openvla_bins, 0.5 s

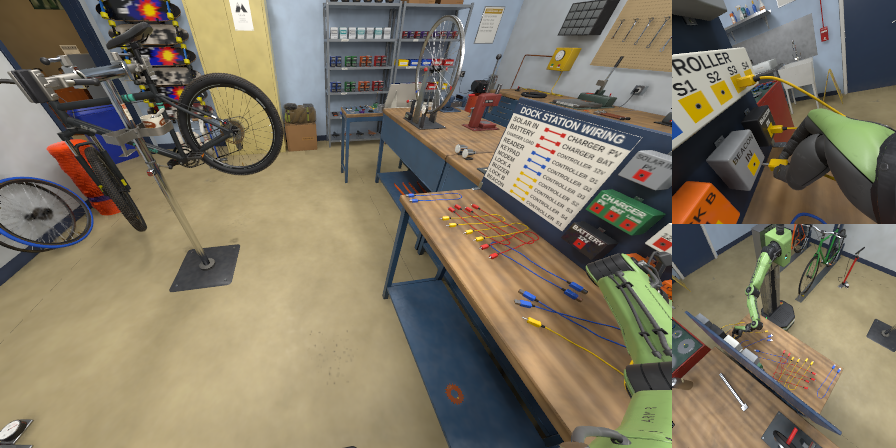R 779 250 487, 77 46 44, 9 60 -79, 1, tips 16 36 124, 16 58 124, 7 45 63, -10 44 56. Base. Head -8 39. Camera 600, 0 -77 -64

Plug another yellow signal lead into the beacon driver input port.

130 129 128 128 128 128 0 126 118 136 125 138 137 128 128 126 128 128 127 128 128 128 128 128
